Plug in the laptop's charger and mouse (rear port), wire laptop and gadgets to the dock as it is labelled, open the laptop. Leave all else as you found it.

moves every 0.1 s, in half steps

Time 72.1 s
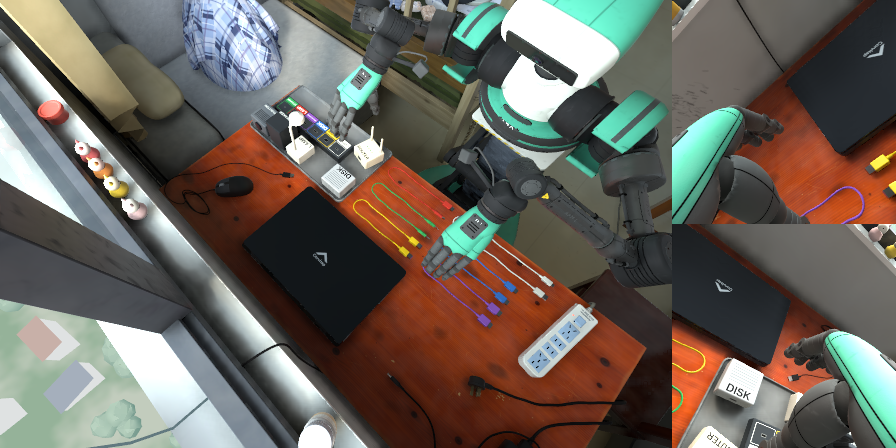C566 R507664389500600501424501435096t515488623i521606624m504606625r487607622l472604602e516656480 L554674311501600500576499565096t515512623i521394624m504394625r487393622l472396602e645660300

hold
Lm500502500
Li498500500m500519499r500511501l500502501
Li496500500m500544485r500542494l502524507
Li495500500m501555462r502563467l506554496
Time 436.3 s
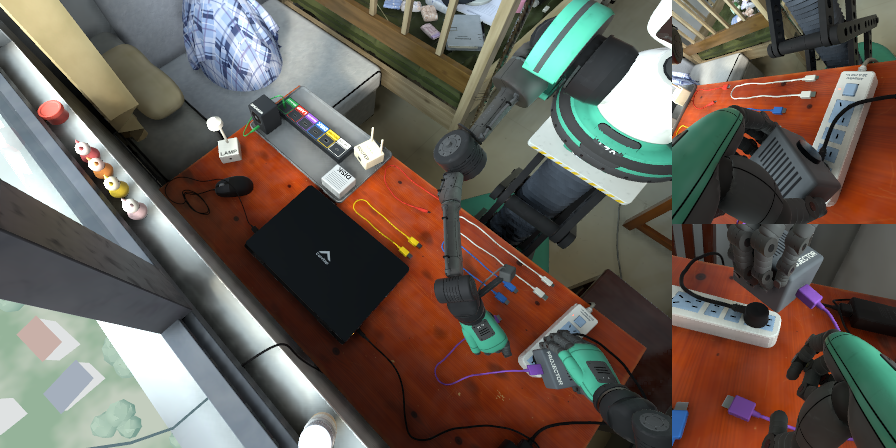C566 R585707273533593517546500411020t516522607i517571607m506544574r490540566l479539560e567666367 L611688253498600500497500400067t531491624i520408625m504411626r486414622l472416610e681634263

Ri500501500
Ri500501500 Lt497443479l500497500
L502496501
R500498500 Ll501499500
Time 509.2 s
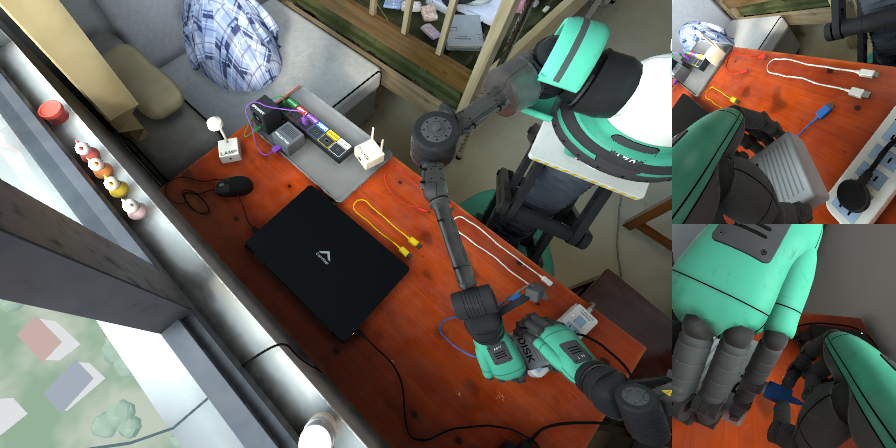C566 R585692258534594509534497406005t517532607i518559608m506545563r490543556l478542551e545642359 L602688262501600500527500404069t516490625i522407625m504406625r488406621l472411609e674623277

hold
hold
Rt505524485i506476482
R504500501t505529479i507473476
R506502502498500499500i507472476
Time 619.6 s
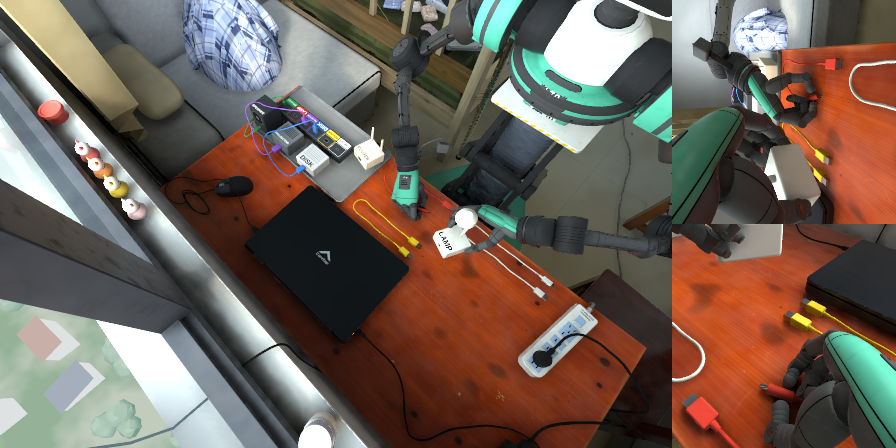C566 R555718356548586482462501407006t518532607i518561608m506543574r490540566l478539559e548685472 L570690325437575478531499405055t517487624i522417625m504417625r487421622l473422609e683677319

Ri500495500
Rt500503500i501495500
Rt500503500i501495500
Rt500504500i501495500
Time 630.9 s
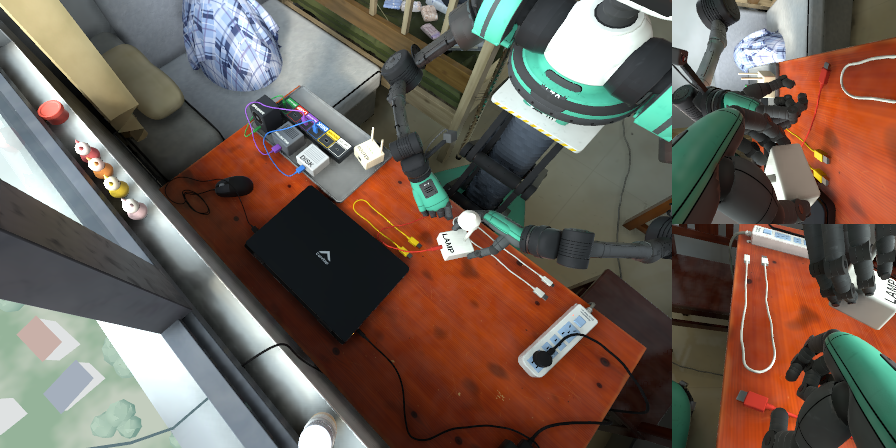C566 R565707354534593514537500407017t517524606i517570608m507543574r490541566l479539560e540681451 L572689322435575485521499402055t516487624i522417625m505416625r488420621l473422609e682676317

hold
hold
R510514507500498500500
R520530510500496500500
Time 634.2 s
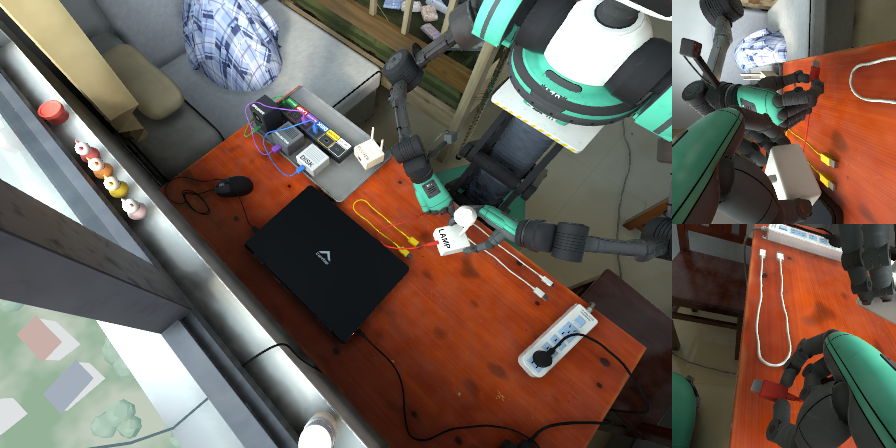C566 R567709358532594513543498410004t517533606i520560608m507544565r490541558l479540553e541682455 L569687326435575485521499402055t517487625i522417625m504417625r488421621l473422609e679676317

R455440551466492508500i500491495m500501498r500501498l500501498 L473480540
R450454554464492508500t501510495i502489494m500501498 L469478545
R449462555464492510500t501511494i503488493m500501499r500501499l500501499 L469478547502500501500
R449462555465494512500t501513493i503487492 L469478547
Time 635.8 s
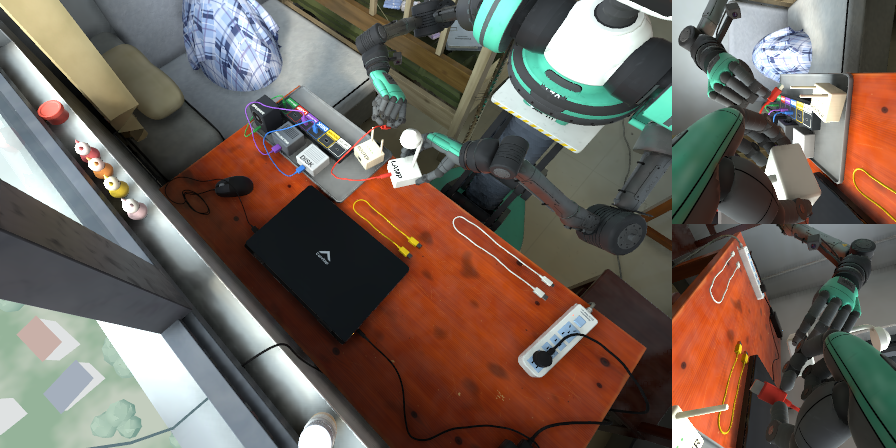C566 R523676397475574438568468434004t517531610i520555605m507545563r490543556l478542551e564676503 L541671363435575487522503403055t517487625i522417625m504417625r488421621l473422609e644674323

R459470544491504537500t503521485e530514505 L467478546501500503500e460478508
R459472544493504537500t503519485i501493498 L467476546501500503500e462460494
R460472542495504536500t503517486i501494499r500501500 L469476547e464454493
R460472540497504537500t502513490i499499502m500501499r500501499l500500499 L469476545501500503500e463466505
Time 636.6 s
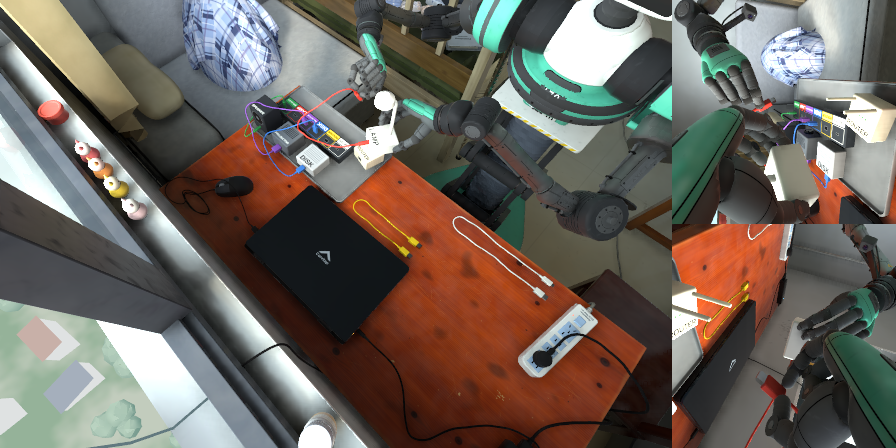C566 R506664413440547435574500432004t519535604i518562610m507546562r490543555l478542550e572681502 L529664379435575488523504403055t515487624i522417625m506416625r488420621l473422609e628663327

R488490511 L492492512
hold
hold
R502500501
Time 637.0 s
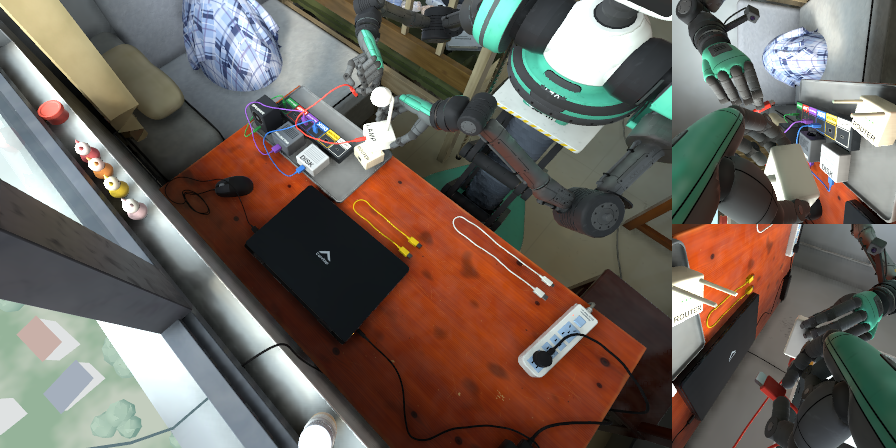C566 R503663415437543435573505432004t519534605i518561609m507546562r490543555l478542550e572681502 L527663381435575488523505403055t515487624i522417625m505416625r488420621l473422609e627663328

L502496501 B500499500
B503492499
B507480499
Rt499506498i502491494m500499501r500500501 B512467498
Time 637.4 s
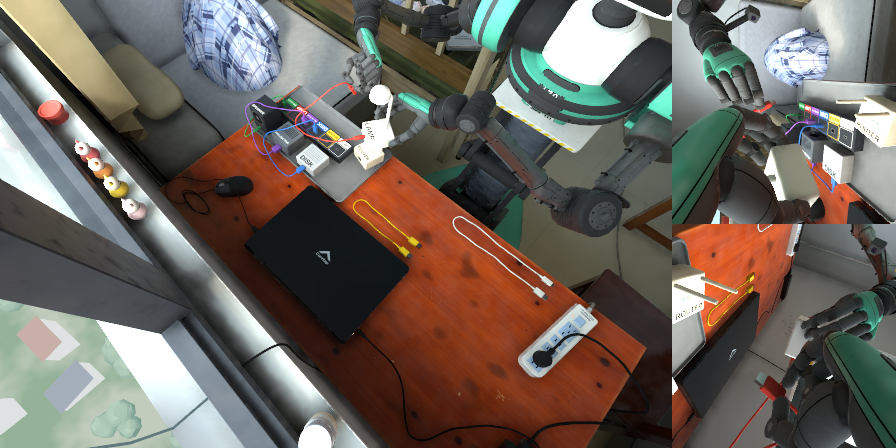C566 R501662417437542435573505432005t519534605i518561609m507546562r490543555l478542550e569681504 L525662383434574489522505403055t516487624i522417625m505416625r488420621l473422609e623663330

L490504505 B516455497
R492504504498500499500 B520446496
B521442496
B521443497
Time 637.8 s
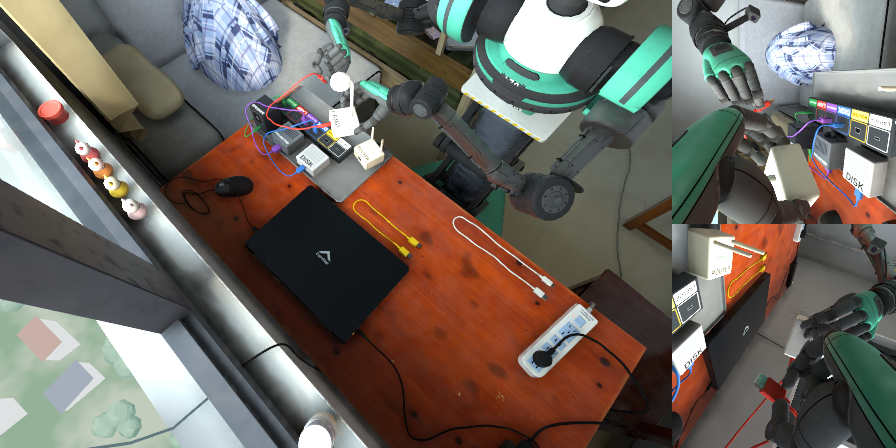C566 R479663428436542436572504431005t518533607i518560608m507545563r490543556l478542550e549682514 L502663394435575489521505402055t516487624i522417625m505416625r488420621l473422609e602663339

B519447497
Lt506443475m499521495 B516455497
B512466497
B508479498
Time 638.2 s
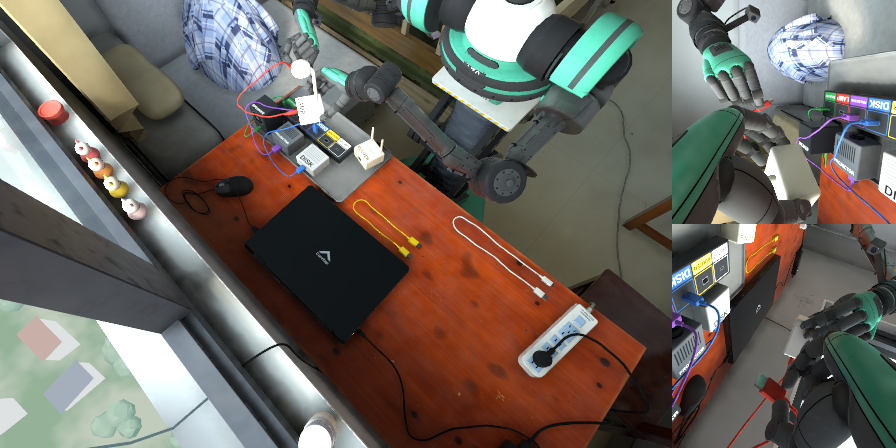C566 R460664439436542436572504430005t518532607i518560608m507545563r490543556l478542550e531681523 L482663404435575490521504402055t517487625i522417625m504417625r487421621l473422609e582663348

hold
hold
hold
hold
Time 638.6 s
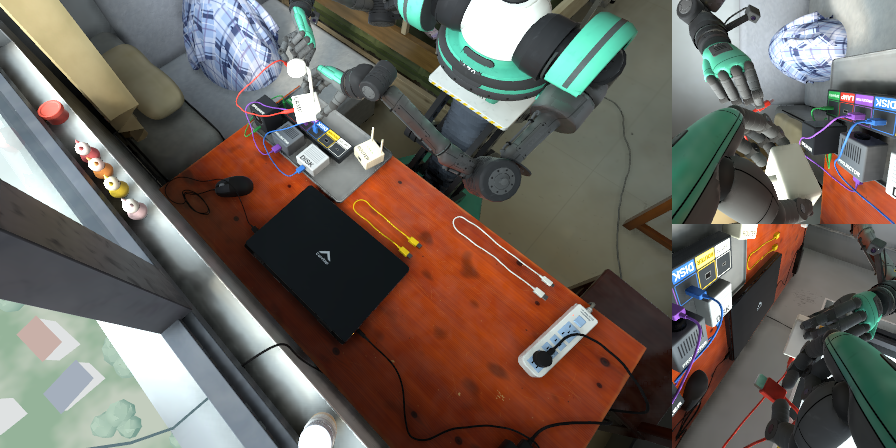C566 R459663439435542436572504430005t518532607i518560608m507545563r490543556l478542550e529681524 L481663404434575490520505402055t518487625i521417625m504417625r487422621l473422609e580663349

hold
hold
Lt502443475
hold
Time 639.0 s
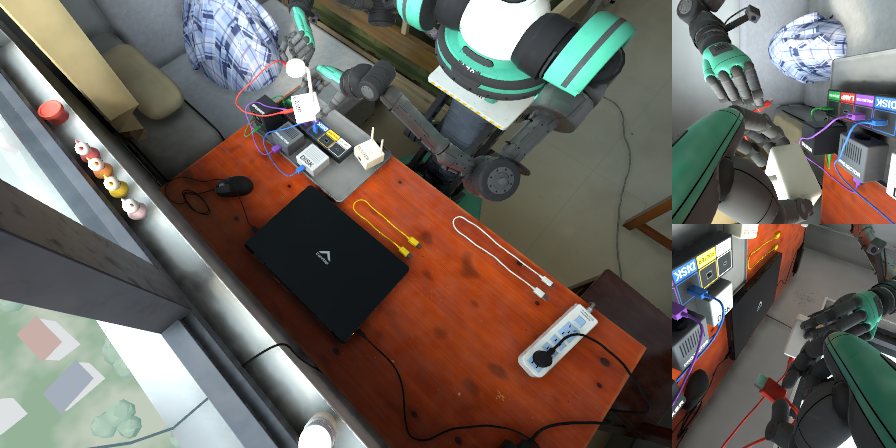C566 R458663439435542436572504430005t518532607i518560608m507545563r490543556l478542550e529682524 L481663405435575490520505402055t518487625i521417625m504417625r487422621l473422609e580663349

hold
hold
hold
hold
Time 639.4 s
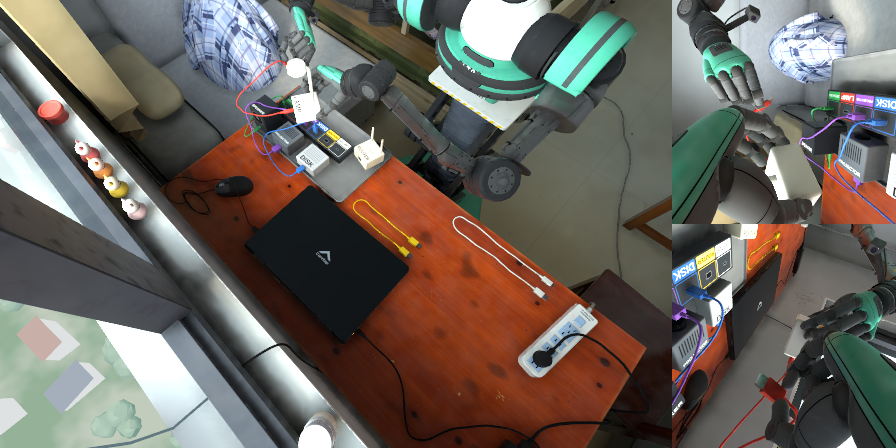C566 R459663439435542436572504430005t518532607i518560608m507545563r490543556l478542550e529682524 L481663404434575490520505402055t518487625i521417625m504417625r487422621l473422609e580663349

R500518500 L502516501
R500540500 L500538500t501443475
R500556500 L500560500
R499564502 L499572497
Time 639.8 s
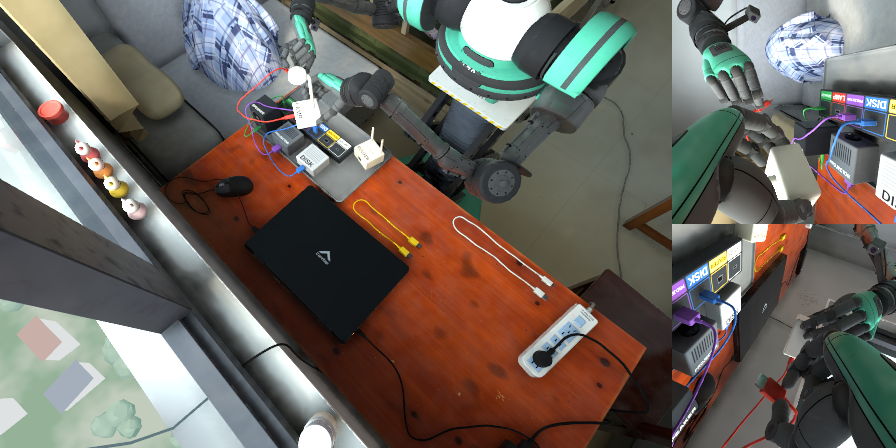C566 R458670439435542436572504430005t518532607i518560608m507545563r490543556l478542550e533684523 L481670404434575490520505402055t517487625i521417625m504417625r487421621l473422609e582666349

R499568502 L500578500
R500566500 L500574500
R498554499 L500560500
R500542500 L501544498
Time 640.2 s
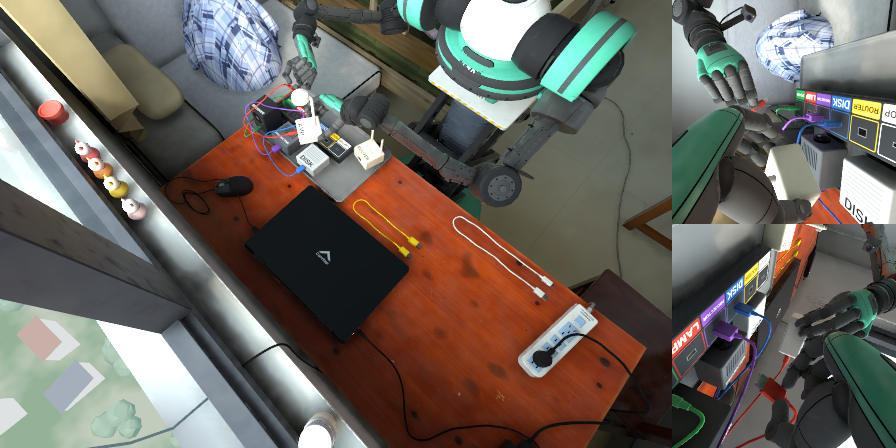C566 R458683439435542436572504430005t518532607i518560608m507545563r490543556l478542550e539687521 L481686404434575490520505402055t517487624i521417625m504417625r487421621l473422609e586673351

R502522501 L500522500
R501508503
hold
hold
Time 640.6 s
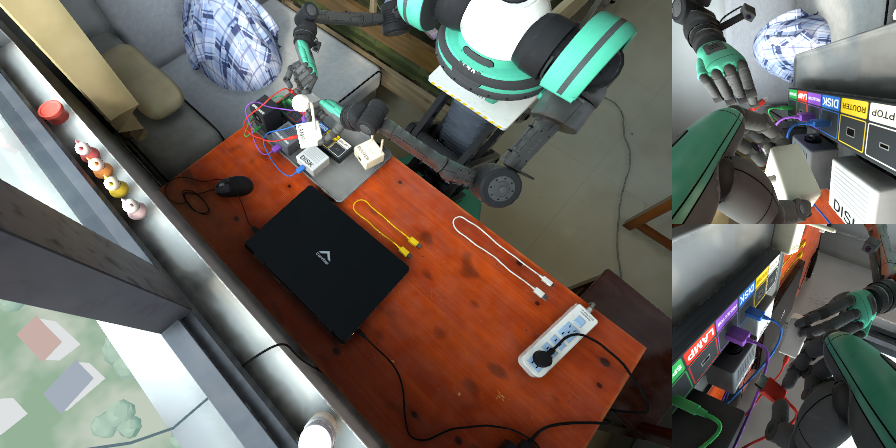C566 R458687439435542436572504430005t518532607i518560608m507545563r490543556l478542550e540688521 L481689404434575490520505402055t517487624i521417625m504417625r487421621l473422609e587674351

R504482495504502495500e490488512 L502496492
R509468490504506489500e483484516 L502494486
R515472484506512481500 L503492482
R522486477506516473500 L504492480
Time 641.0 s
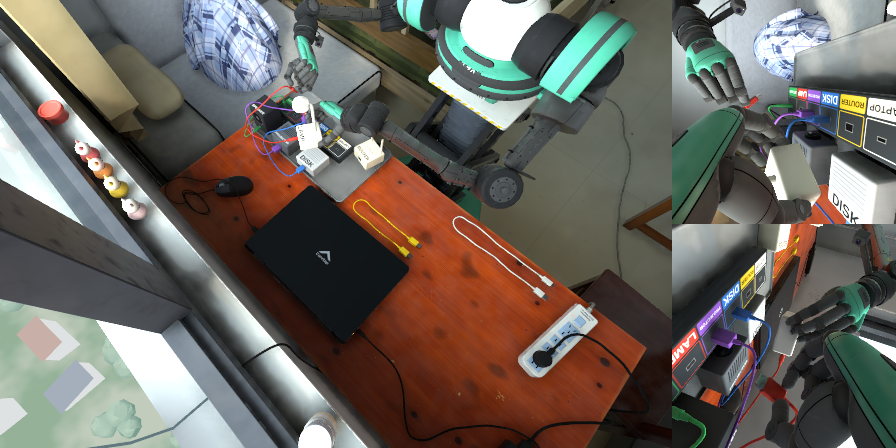C566 R460683438436549441568501427005t518532607i518560608m507545563r490543556l478542550e537685523 L481689402434575490520505402055t517487624i521417625m504417625r487421621l473422609e588674350

R527494473508518467500 L503490476
R527498473508518467500 L504490474
R527500473510518468500 L505490472
R525502474510520468500 L505490472t501443475
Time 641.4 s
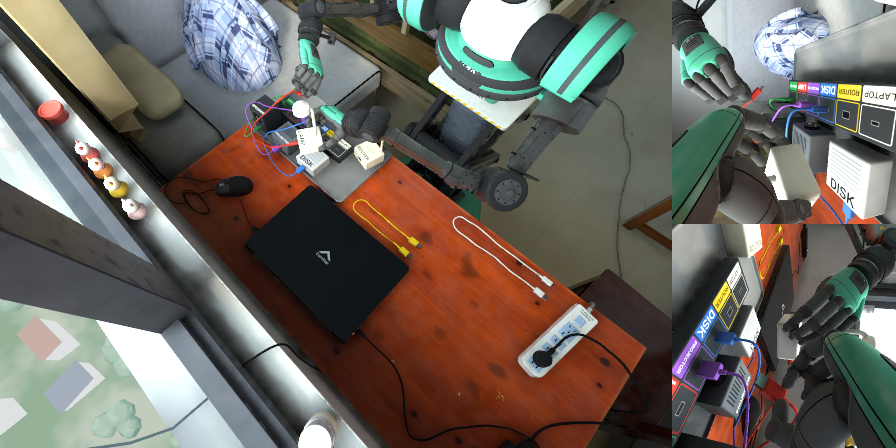C566 R465683433442565451559492420005t518532607i518560608m507545563r490543556l478542550e533681526 L482687398434575490520505402055t517487624i521417625m504417625r487421621l473422609e590673348

R525502474508520467500 L505490470
R525502474508518467500 L505488470
R525502474509518465500 L505488470
R523502474508520467500 L505490470
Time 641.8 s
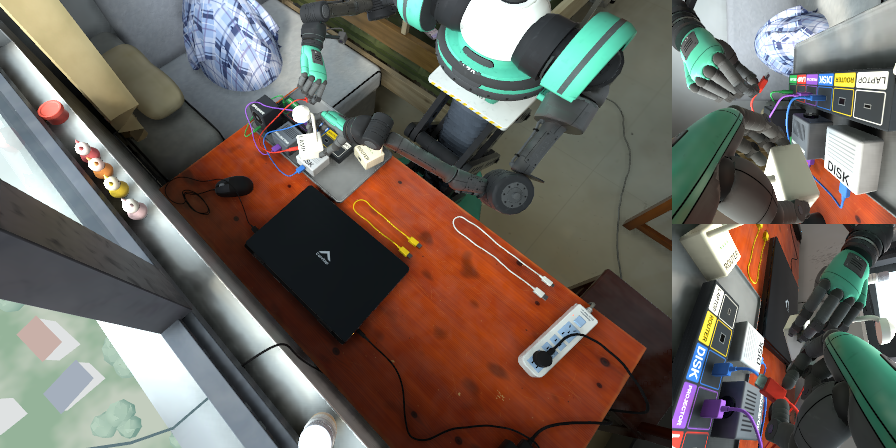C566 R471685428456583465543486411005t518532607i518559608m507545563r490543556l478542550e525677526 L483685391434575490520505402055t515487624i521417625m504417625r487421621l473422609e592672346

R523504474508520467500 L505492470
R525508474508518467500 L505490472
R525514474508518467500 L503490470
R523518474508520467500 L505490472
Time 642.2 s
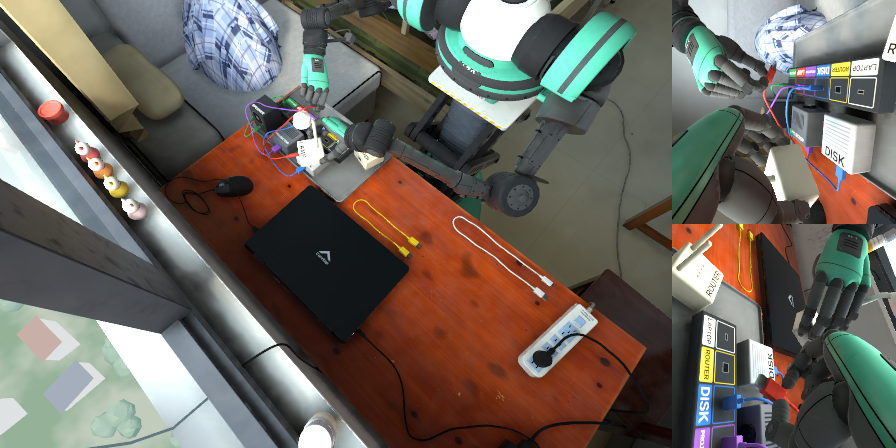C566 R477687422473593476526484405005t518532607i518559608m507545563r490543556l478542550e517673525 L483684384434575490520505402055t515487624i521417625m504417625r487421621l473422609e593671344

R522526476511520466500 L505490472
R522530476511520466500 L504490474
R522532476508518467500 L503492478
R522534476508518467500t500509495i502491496 L503492482
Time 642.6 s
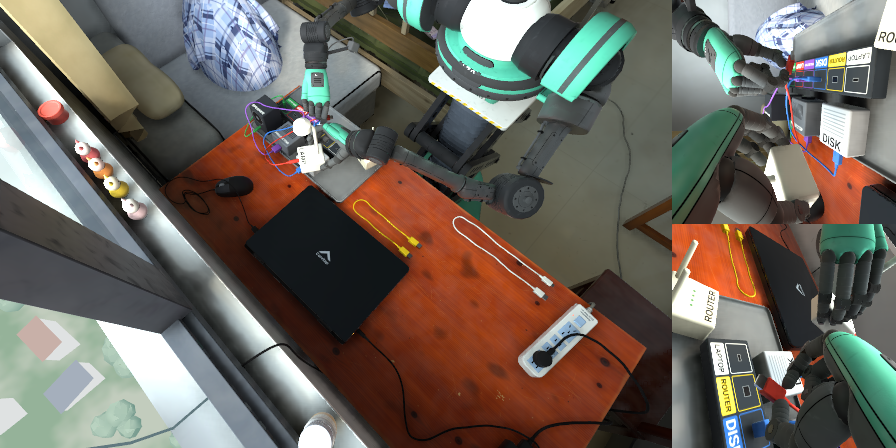C566 R482693417494599487508487401005t518532607i518559608m507545563r490543556l478542550e510670523 L484682379434575490520505402055t515487624i521417625m504417625r487421621l473422609e595670342

R522534476508520467500t499508495 L502492486
R520534475508520467500 L502494486
R522534476508520467500t500507496i501492496
R522534477508518469500
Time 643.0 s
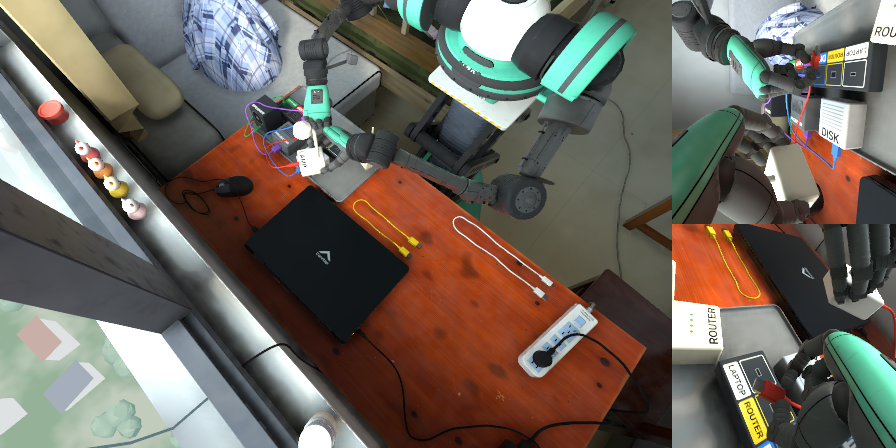C566 R487700413514599492494493400005t517533607i519559608m507545563r490543556l478542550e506671518 L484682376434575490520505402055t515487624i521417625m504417625r487421621l473422609e595670341

R519528481506514475500 L502496501t504443475i499534492m501520494r501509499
R513518485503510482500
R506508494503506490500
R503502499
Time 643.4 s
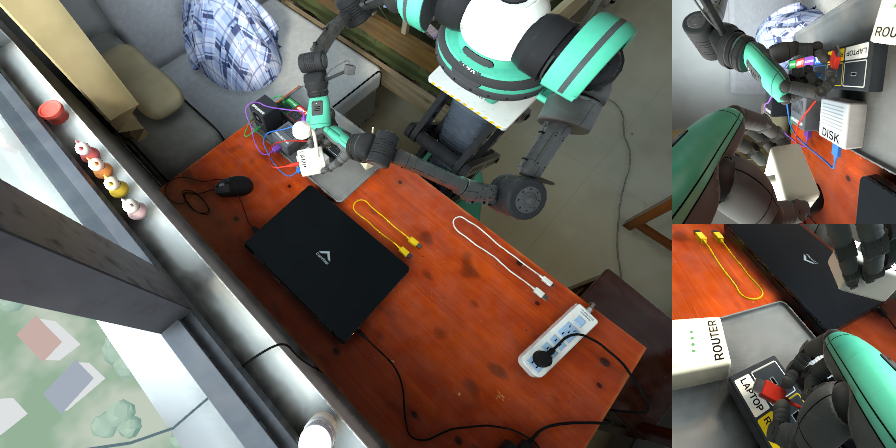C566 R491705410530595495484500401005t517533607i519559608m507545563r490543556l478542550e505673515 L484681376434575490520505402055t515487624i521417625m505416625r488420622l473422609e595670341

hold
hold
R502502501
R502504501
R502508501
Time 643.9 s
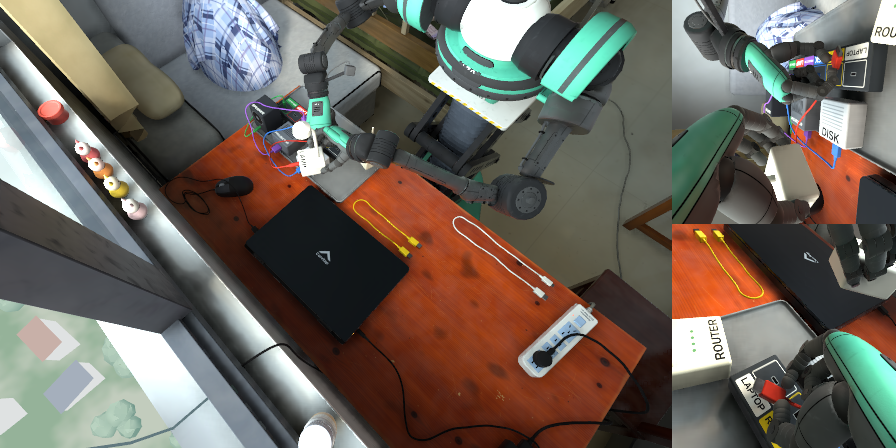C566 R491706409530595495483500401005t517533607i519559608m507545563r490543556l478542550e505674515 L484681376434575490520505402055t515487624i522417625m505416625r488420622l473422609e595670341

R500508500501500503500
R500508500501500504500
R500506500500500506500 Lt505443475
R502504501
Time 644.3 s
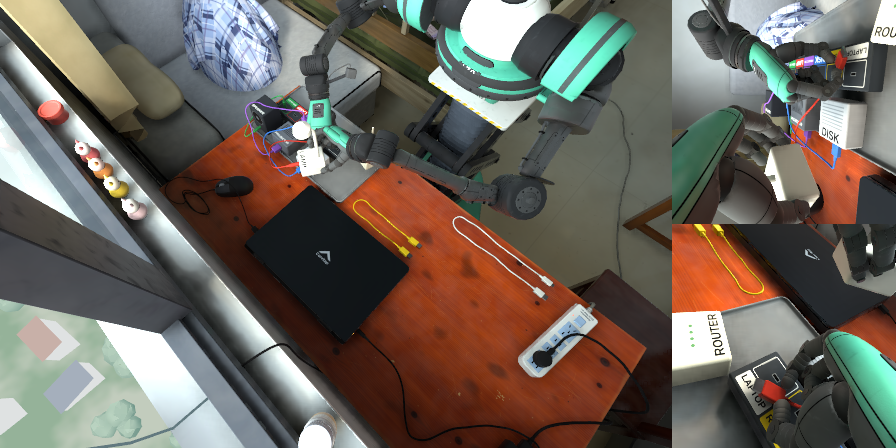C566 R491708409528596495483500401005t517533607i519559608m507545563r490543556l478542550e505674515 L484681376434575490520505402055t515487624i522417625m505416625r488420622l473422609e595670341

R502504501
R500504500
R500504500499500497500
R500504500499500496500
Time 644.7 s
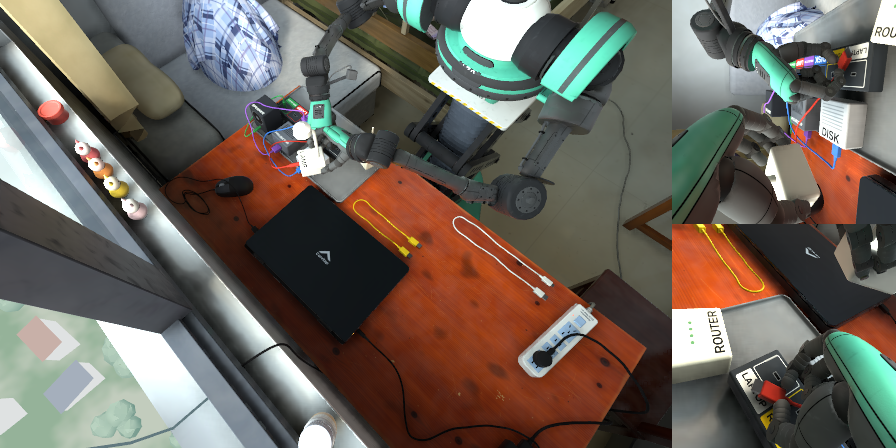C566 R491709409528596495483500401005t517533607i519559608m507545563r490543556l478542550e506674515 L485681376434575490520505402055t516487624i522417625m505416625r488421622l473422609e595670341

R499506502499500496500
R499506502499500496500t501508496i501491495
R502508501500500494500t502510495i502490494
R502508501500500494500t502511494i502488493
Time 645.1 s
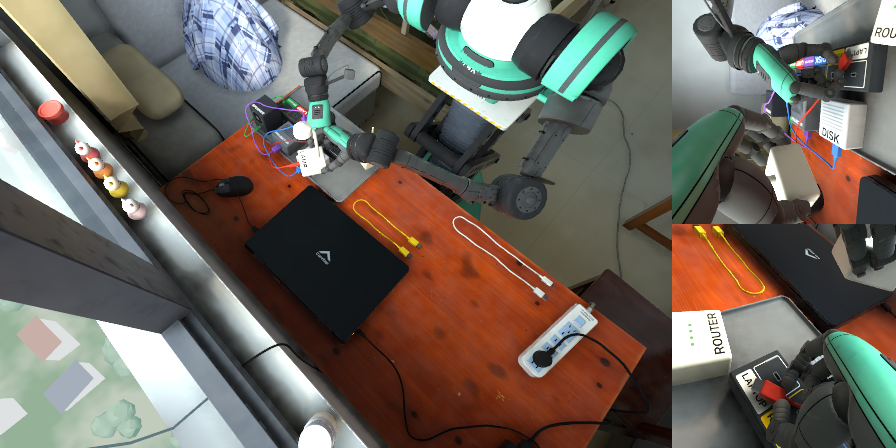C566 R491709409531595495483500401005t518533606i519560608m507545563r490543556l478542550e506675514 L485681376434575490520505402055t516487624i522417625m505416625r488421622l473422609e595670341

R500508500499500496500t501513493i502487492
Rt501515492i502485491
R499506502501500498500t501517491i503484490
hold
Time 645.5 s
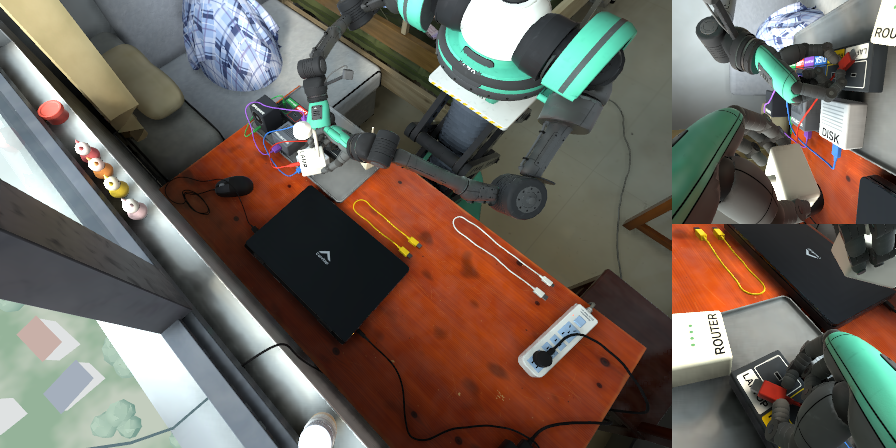C566 R491709409533594494483500401005t518533606i518560608m507545563r490543556l478542550e506675514 L485681376434575490520505402055t516487624i522417625m505416625r488421622l473422609e595670341

hold
R502506501t501516491i501484490 L500498500
hold
hold
